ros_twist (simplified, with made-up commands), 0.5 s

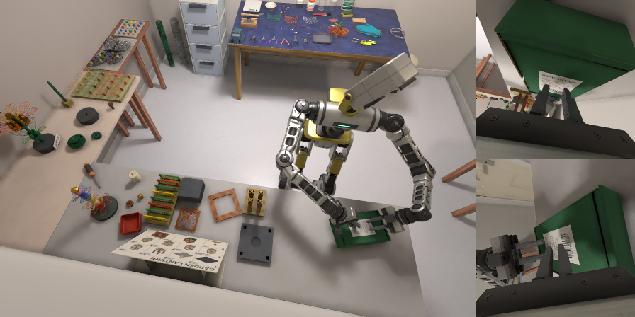R 545 114 109, 10 79 -61, 21 -61 -76, 10. L 526 188 101, 22 -67 -71, 95 32 0, 26. Base. Camera 924 -357 1232, -49 -12 -86, -21 98 -2

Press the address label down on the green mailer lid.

right_twist: {linear: {x: -0.001, y: 0.004, z: -0.040}, angular: {x: 0.00, y: 0.00, z: 0.00}}
right_gripper: {position: 0.010}
left_twist: {linear: {x: -0.004, y: 0.011, z: -0.034}, angular: {x: 0.00, y: 0.00, z: 0.00}}
left_gripper: {position: 0.026}
cmd_vel: {linear: {x: 0.000, y: 0.000}, angular: {z: 0.000}}
